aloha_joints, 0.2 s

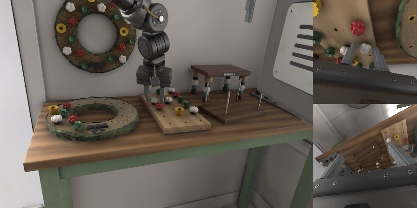R joints 144 -5 -131 104 -33 43 -159, 456 -15 334, 0 0 -100, 0 100 0, 110. L joints 90 33 -115 88 -50 -12 129, 631 252 50, 33 -9 -94, 26 97 0, 41. Torso joints 744. Camera -120 323 328, 92 -10 -37, -8 -100 5
[1.573, 0.576, -2.005, 1.539, -0.864, -0.208, 2.252, 0.37, 2.517, -0.083, -2.291, 1.812, -0.570, 0.749, -2.779, 1.00, 0.744]

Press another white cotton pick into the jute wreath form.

[1.574, 0.577, -2.005, 1.539, -0.865, -0.206, 2.250, 0.17, 2.517, -0.083, -2.291, 1.813, -0.570, 0.748, -2.779, 1.00, 0.744]
